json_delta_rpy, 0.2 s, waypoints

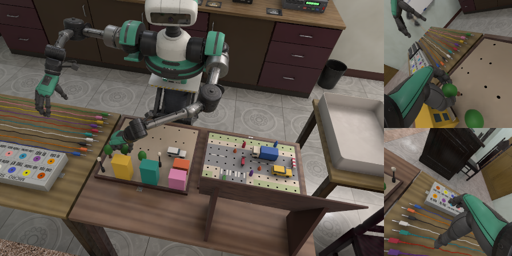R 460 -422 1023, 1 0 -100, 98 -17 1, 96, tips 15 -12 123, 21 106 124, 4 106 125, -13 107 122, -28 104 102. L 537 -106 906, 0 0 -100, 26 97 0, 30, tips 15 -23 124, 24 -69 125, 7 -69 125, -9 -40 59, -21 -39 53. Base. Camera 1167 257 1790, -68 -8 -73, -18 98 5

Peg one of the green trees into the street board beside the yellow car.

{"right": {"position": {"x": -0.1, "y": 0.0, "z": 0.5}, "thumb": {"thumb_x": -0.1, "thumb_y": 0.1, "thumb_z": 0.0}, "index": {"index_x": 0.0, "index_y": -0.1, "index_z": 0.0}, "ring": {"ring_x": 0.0, "ring_y": -0.1, "ring_z": 0.0}, "little": {"little_x": 0.0, "little_y": -0.1, "little_z": 0.0}}, "left": {"position": {"x": -0.3, "y": 8.9, "z": 43.6}, "rotation": {"roll": 0.0, "pitch": 0.0, "yaw": 1.0}, "grip": 0.16, "thumb": {"thumb_x": 0.9, "thumb_y": -15.6, "thumb_z": -3.9}, "index": {"index_x": -1.2, "index_y": 8.3, "index_z": -1.9}, "middle": {"middle_x": -0.2, "middle_y": 8.4, "middle_z": -2.7}, "ring": {"ring_x": -1.0, "ring_y": -1.1, "ring_z": -2.2}, "little": {"little_x": 0.0, "little_y": -1.0, "little_z": -1.4}}, "base": {"forward": -0.1, "left": 0.0, "turn_left": 0.0}}
